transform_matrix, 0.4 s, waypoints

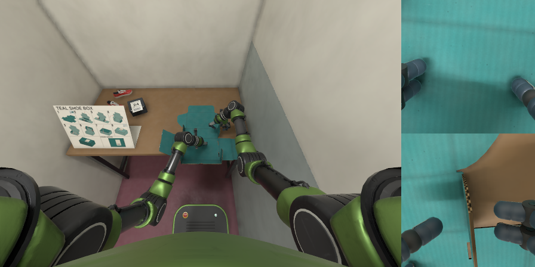R 660 -131 54, 5 0 -100, -1 -100 0, 46, tips 0 -32 130, 12 31 130, -12 31 130. L 552 28 21, 34 4 -94, 1 -100 -3, 89, tips 0 53 145, 12 -49 147, -12 -56 145. Base. Head 0 57. Camera 101 -1 857, 54 0 -84, 0 -100 0
right matrix: 0.999 -0.005 0.054 0.660 -0.005 -1.000 0.000 -0.131 0.054 -0.001 -0.999 0.054; gripper: 0.046; thumb: 0.000 -0.032 0.130; index: 0.012 0.031 0.130; middle: -0.012 0.031 0.130
left matrix: 0.939 0.010 0.345 0.552 -0.002 -0.999 0.035 0.028 0.345 -0.034 -0.938 0.021; gripper: 0.089; thumb: 0.000 0.053 0.145; index: 0.012 -0.049 0.147; middle: -0.012 -0.056 0.145
base: 0.000 0.000 0.000
head: 0.000 0.996

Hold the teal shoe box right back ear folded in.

right matrix: 0.999 -0.005 0.053 0.660 -0.005 -1.000 0.000 -0.130 0.053 0.000 -0.999 0.053; thumb: 0.000 -0.032 0.129
left matrix: 0.939 0.009 0.343 0.552 -0.004 -0.999 0.038 0.029 0.343 -0.037 -0.938 0.012; gripper: 0.088; index: 0.012 -0.051 0.147; middle: -0.012 -0.052 0.146
